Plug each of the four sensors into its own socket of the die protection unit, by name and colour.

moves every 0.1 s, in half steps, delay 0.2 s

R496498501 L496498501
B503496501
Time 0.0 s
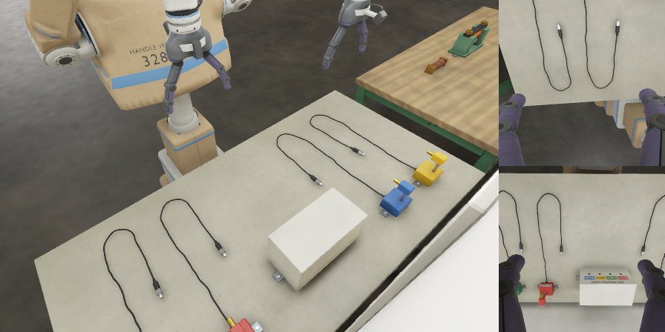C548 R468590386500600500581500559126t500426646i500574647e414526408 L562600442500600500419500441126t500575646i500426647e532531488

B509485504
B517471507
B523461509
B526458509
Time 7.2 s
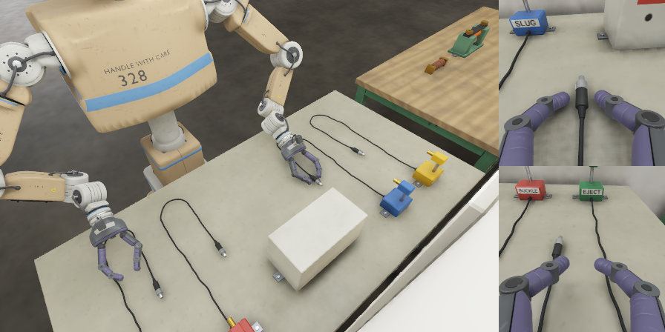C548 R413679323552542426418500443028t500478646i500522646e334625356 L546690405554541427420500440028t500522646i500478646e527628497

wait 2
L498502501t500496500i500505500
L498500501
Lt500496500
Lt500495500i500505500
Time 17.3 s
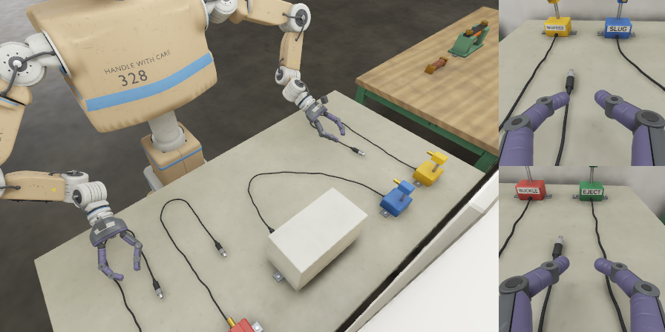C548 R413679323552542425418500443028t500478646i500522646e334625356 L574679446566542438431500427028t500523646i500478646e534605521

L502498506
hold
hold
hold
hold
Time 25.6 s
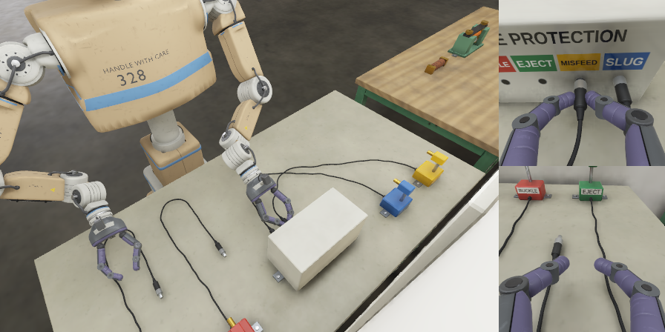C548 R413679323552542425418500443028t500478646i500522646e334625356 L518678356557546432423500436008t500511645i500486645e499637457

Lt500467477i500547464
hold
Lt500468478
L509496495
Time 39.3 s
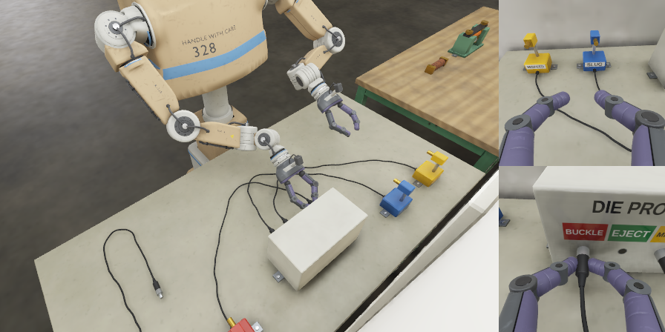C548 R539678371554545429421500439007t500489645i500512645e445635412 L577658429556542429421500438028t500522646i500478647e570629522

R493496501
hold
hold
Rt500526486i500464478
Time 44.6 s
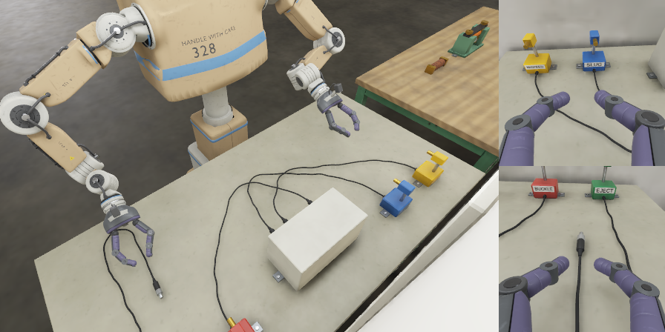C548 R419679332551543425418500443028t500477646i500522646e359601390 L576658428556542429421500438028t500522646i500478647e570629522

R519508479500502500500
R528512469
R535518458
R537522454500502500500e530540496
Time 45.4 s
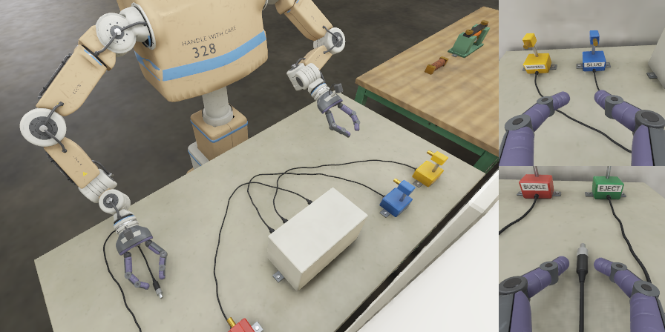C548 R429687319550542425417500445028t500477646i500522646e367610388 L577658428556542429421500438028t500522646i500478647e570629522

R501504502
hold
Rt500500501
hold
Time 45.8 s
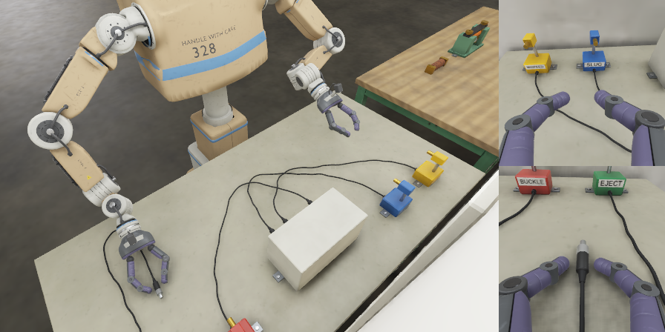C548 R430689318550542425417500445028t500477646i500522646e369614389 L577658429556542429421500438028t500522646i500478647e570629522

Rt500504500i500495500
Rt500505500
R500500503t500505500
Rt500505500i500495500
Rt500505500i500495500
Rt500506500i500495500
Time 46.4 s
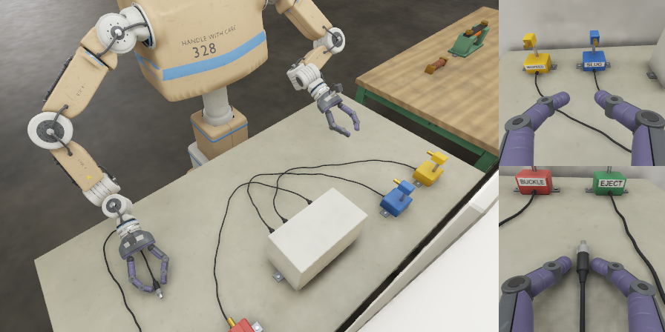C548 R430689318550542425417500445020t500481646i500517646e369614389 L577658429556542429421500438028t500522646i500478647e570629522

Rt500506499i500495500
Rt500507499i500495500
Rt500509496i500489495
Rt500523489i500469482
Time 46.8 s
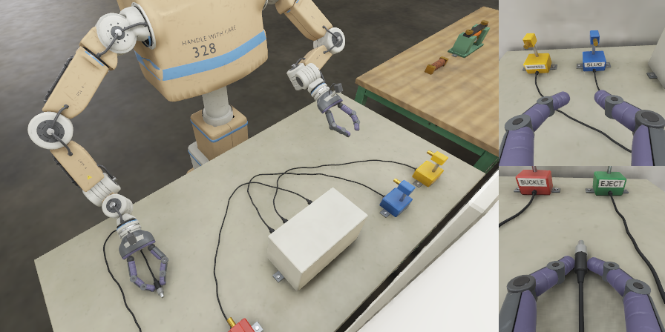C548 R430689318550542425417500445013t500484647i500513647e369614389 L577658429556542429421500438028t500522646i500478647e570629522

Rt500534478i500455464
Rt500536476i500453461
R498498504i500453461
R502490506
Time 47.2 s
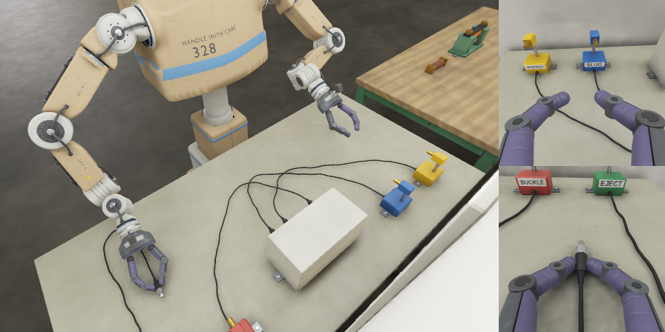C548 R430689318550542425417500445008t500487646i500511646e369614389 L577658429556542429421500438028t500522646i500478647e570629522

R510480509
R520460512t500533479i500455465e486484502
R531442518t500528484i500460473
R544428528t500523488i500467480
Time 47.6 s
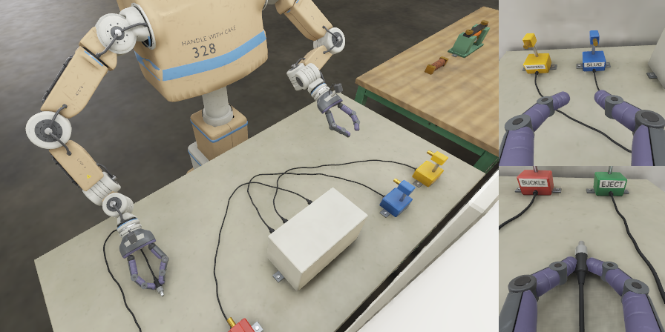C548 R431688319550543425417500445007t500487645i500511646e368613389 L576658428556542429421500438028t500522646i500478647e570629522

R558426535t500517492i500475487
R573438544
R582456549500498500500t500521490i500469483
R589476556500496500500t500525487i500465478
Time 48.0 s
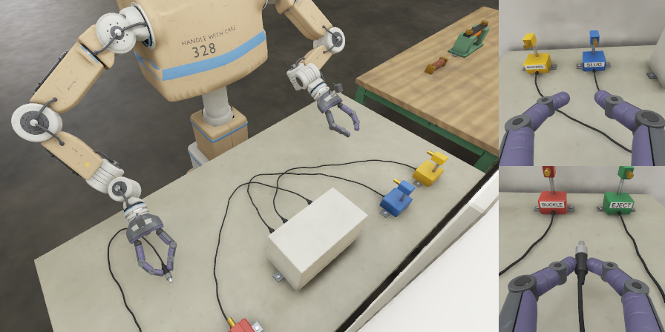C548 R442673325550543424417500445008t500487646i500512646e365607388 L577658429556542429421500438028t500522646i500478647e570629522

R589490556t500524487i500466479e548546492
R590496558502496499500t500518492i500473486e557552494
R591498559i500474487e564554499
R588498559500496500500e572556505
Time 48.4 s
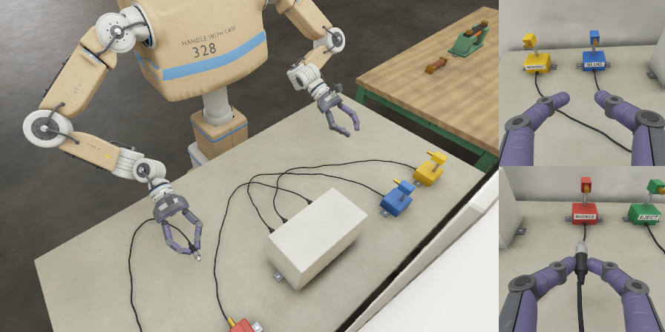C548 R461669336551543426418500443008t500487646i500511646e374616387 L577658429556542429421500438028t500522646i500478647e570629522

R588498559t500518492e579556510
R589496556500498500500e584552513
R590496558500498500500e591548518
R591498559500496500500e594542523
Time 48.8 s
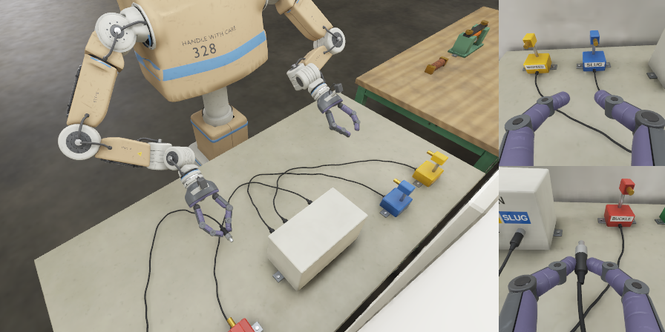C548 R480669349553544427419500441009t500486646i500512646e390628389 L577658429556542429421500438028t500523646i500478647e570629522

R588498559e596536527
R587496558500498500500e595528530
R587496558500498500500e593520534
R586502553501496502500e588514536
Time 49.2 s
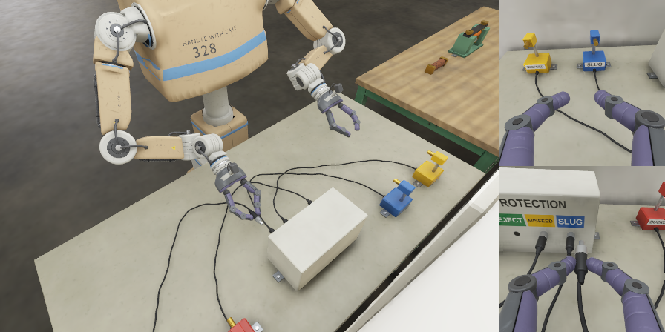C548 R500669361554544428420500439009t500486646i500511646e411636395 L577658429556542429421500438028t500522646i500478647e570629522

R584506545e578510537
R568520522t500522489i500469482e557506534
R547532500t500525487i500465478
R525530492t500528484i500461473
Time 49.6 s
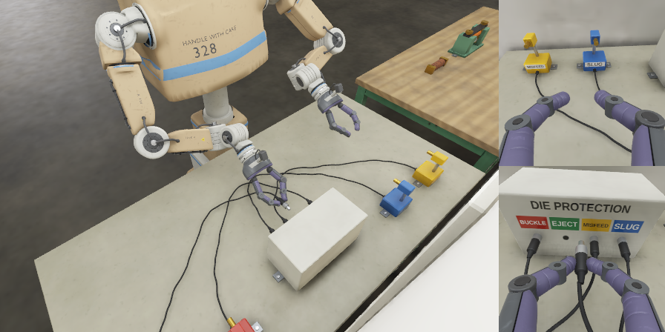C548 R519671371555544430421500438009t500486646i500511646e428638403 L577658429556542429421500438028t500522646i500478647e570629522

R509522490502498499500t500531481i500457468
Rt500534478i500454463
R496502498t500529483i500459471
Rt500523488i500465478
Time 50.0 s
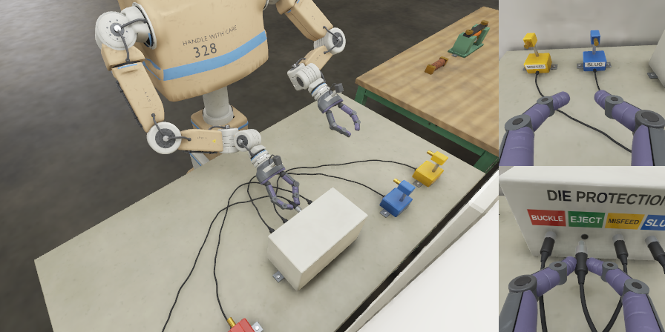C548 R525677370555544430422500438008t500487646i500511646e430639406 L577658429556542429421500438028t500522646i500478647e570629522

Rt500517492i500472485
Ri500474486
hold
R494496499
hold
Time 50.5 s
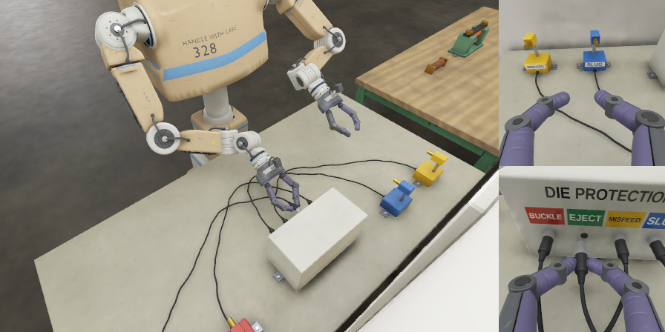C548 R525677369556545430422500438008t500487646i500512646e430639405 L577658429556542429421500438028t500522646i500478647e570629522

hold
R497498500
hold
hold
hold
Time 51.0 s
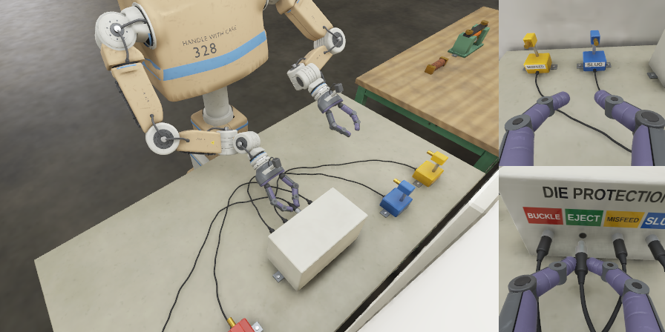C548 R524677369556545430422500438008t500487646i500512646e429639405 L577658429556542429421500438028t500522646i500478647e570629522

R502498496500502500500
R507498489500506500500
R508498485
R507496486
R507496489
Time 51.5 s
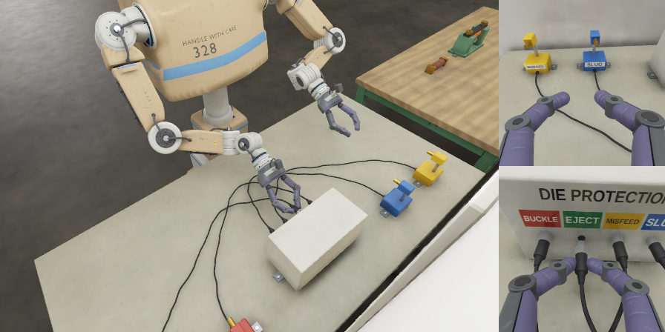C548 R526678367554545429420500440008t500487646i500512646e431639406 L577658429556542429421500438028t500522646i500478647e570629522

R508496488
R508496485t500519491i500471484
R510496481t500522489i500466480
R512496480t500526486i500462475
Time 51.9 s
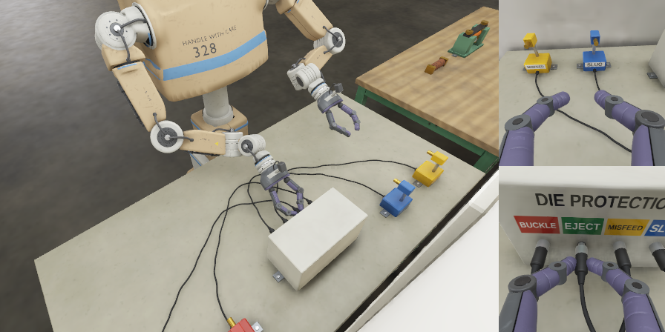C548 R527677365554545429420500440008t500487646i500512646e433638406 L577658429556542429421500438028t500522646i500478647e570629522

R512496480t500529483i500459470
R508496485t500533479i500456467
Rt500535476i500453462
Rt500535477
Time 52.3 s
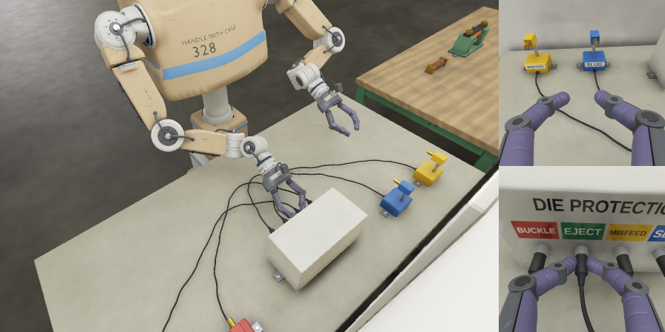C548 R529677363554545429420500440007t500488645i500512645e434638407 L576658429556542429421500438028t500522646i500478647e570629522

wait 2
R502498490
R501498494e502496493
R496498498
R494498502
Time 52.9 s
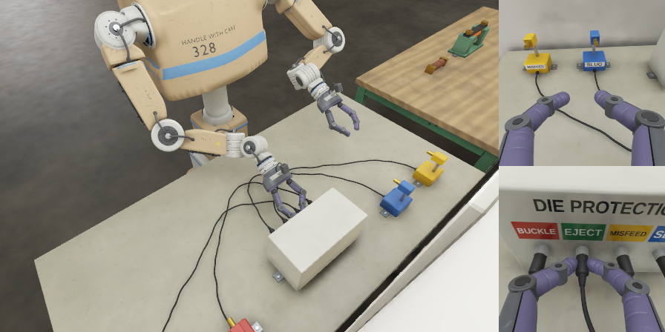C548 R529677363554545429420500440007t500488645i500512645e434637406 L577658429556542429421500438028t500522646i500478647e570629522

hold
hold
Rt500527484i500461474
Rt500510496i500485494
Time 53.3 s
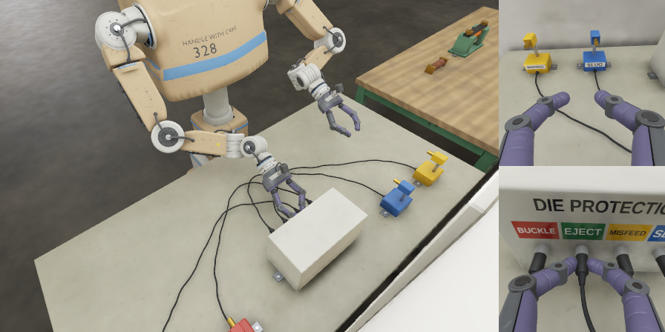C548 R529677364554545429420500440007t500488645i500512645e434637406 L577658429556542429421500438028t500522646i500478647e570629522

Rt500499500i500501500
Rt500497500i500503500
Rt500496500i500504500
Rt500492500i500508500
Rt500492500i500508500
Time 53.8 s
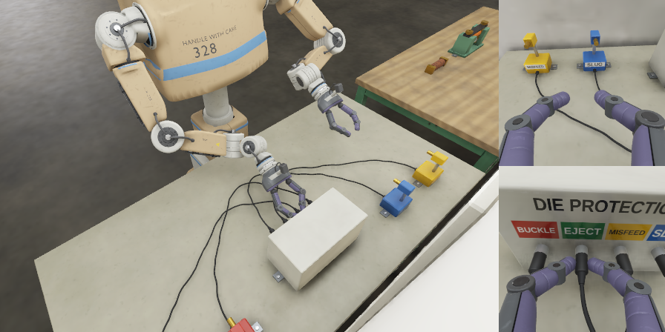C548 R528677364554545429420500440013t500484645i500514646e433638406 L577658429556542429421500438028t500522646i500478647e570629522

Rt500496500
R496494501i500502501
R494488505i500502501
R491482508i500502501
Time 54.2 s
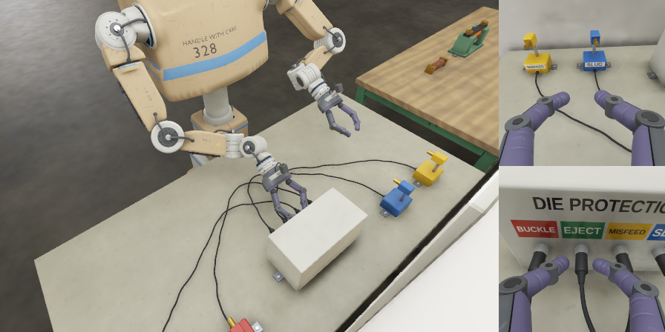C548 R528677364554545429420500440027t500477645i500521646e433638406 L577658429556542429421500438028t500522646i500478647e570629522

R483466514i500501500
R473452517t500500501
R450446515
R430448506499500498500e456486456
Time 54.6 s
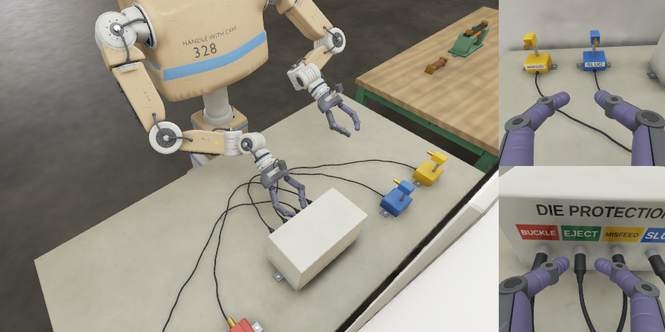C548 R527674365554545429420500440028t500478645i500522647e432637404 L577658429556542429421500438028t500522646i500478647e570629522

R415458492i500499500e442482455
R408470480497498500500e428484461
R407474476e422484466
R411476478496500498500e422482472
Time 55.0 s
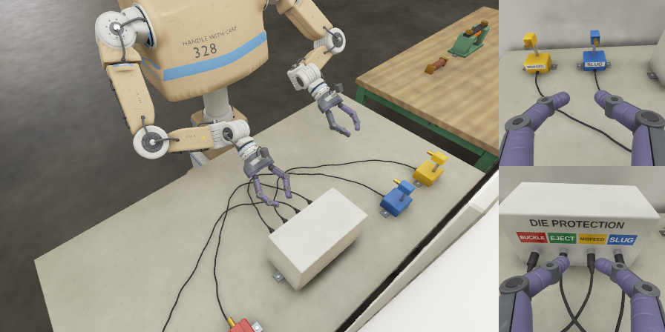C548 R511663366555544429421501439028t500478646i500522647e417634394 L577658429556542429421500438028t500522646i500478647e570629522

R421480483e430480478
R436484486499500498500e442482483
R455488490e457486489
R475490495
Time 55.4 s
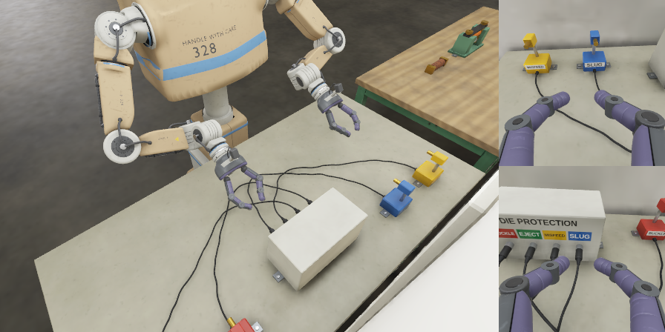C548 R493659361556543429422500438027t500478646i500522646e402630389 L577658429556542429421500438028t500523646i500478647e570629522

R489494499
R496496501
hold
hold
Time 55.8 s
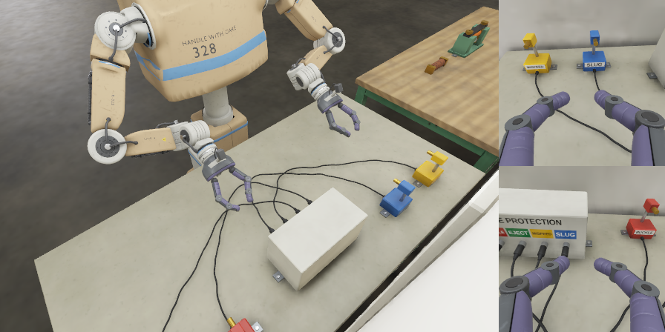C548 R488658360556543429422500438027t500478646i500522646e398629388 L577658429556542429421500438028t500522646i500478647e570629522

hold
hold
R501498504
hold
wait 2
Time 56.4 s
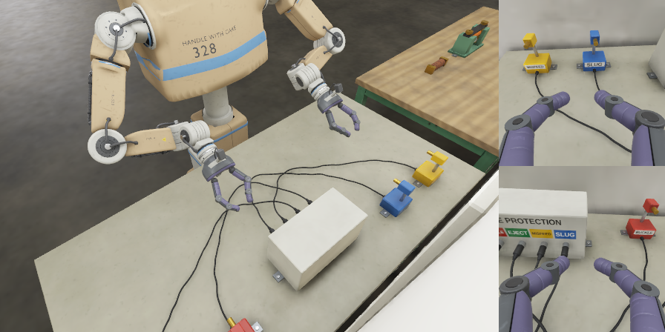C548 R488658360556543429422500438027t500478646i500522646e399629388 L577658429556542429421500438028t500522646i500478647e570629522

hold
hold
hold
hold
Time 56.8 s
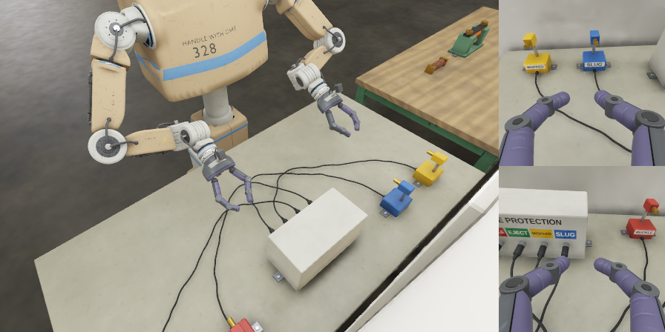C548 R488658360556543429422500438027t500478646i500522646e399629388 L577658429556542429421500438028t500522646i500478647e570629522

hold
hold
hold
hold
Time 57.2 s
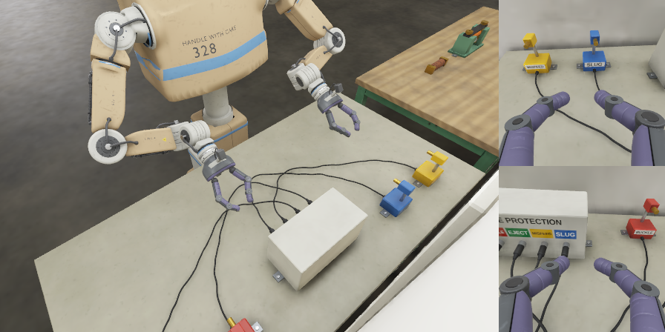C548 R488658360556543429422500438027t500478646i500522646e399629388 L577658429556542429421500438028t500522646i500478647e570629522

done
